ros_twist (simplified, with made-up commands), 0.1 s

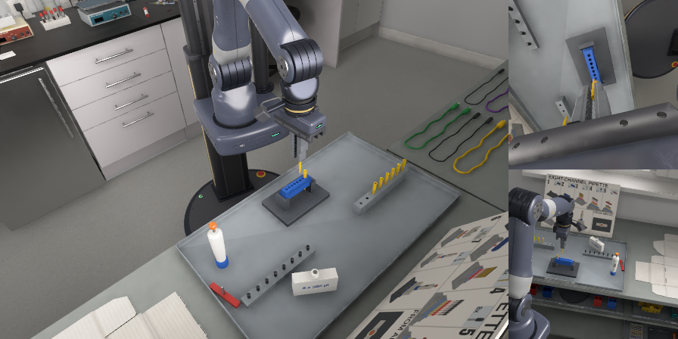R 471 6 162, 0 0 -100, -97 -26 0, 7. Base. Camera 990 -292 669, -69 25 -68, 41 91 -8

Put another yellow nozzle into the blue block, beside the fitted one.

twist: {linear: {x: 0.001, y: -0.004, z: -0.006}, angular: {x: 0.00, y: 0.00, z: 0.00}}
gripper: {position: 0.007}
cmd_vel: {linear: {x: 0.000, y: 0.000}, angular: {z: 0.00}}
